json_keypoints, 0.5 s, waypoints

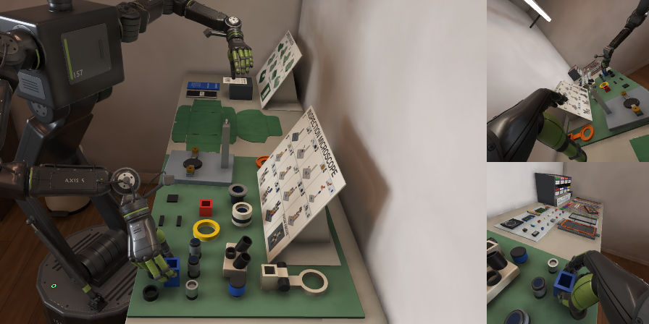R 580 -277 61, 39 25 -88, 54 -84 0, 31, tips 15 24 124, 24 70 125, 7 70 125, -10 40 61, -21 40 55. L 358 430 275, 32 -38 -87, -55 67 -50, 96, tips 15 12 123, 21 -106 124, 4 -106 125, -13 -107 122, -28 -104 102. Base. Camera 998 -788 778, -37 76 -54, 88 47 6
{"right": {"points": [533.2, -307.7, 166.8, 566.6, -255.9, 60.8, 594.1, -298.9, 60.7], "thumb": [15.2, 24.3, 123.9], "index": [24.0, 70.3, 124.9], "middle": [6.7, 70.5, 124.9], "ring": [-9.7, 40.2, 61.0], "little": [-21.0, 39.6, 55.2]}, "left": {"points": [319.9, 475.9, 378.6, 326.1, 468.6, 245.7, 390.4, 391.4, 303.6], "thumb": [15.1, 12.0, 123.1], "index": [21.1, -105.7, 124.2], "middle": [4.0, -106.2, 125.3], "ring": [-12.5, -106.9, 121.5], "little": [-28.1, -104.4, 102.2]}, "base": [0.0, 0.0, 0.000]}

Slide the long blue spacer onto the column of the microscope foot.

{"right": {"points": [533.3, -306.9, 193.1, 570.2, -262.2, 86.5, 589.7, -292.9, 86.5], "thumb": [17.2, 50.4, 115.7], "index": [22.4, 56.1, 121.0], "middle": [6.0, 56.1, 120.0], "ring": [-9.7, 41.1, 56.8], "little": [-21.2, 40.7, 52.3]}, "left": {"points": [319.4, 477.2, 378.0, 326.3, 469.3, 245.2, 390.0, 392.0, 303.7]}, "base": [-0.1, 0.0, 0.000]}
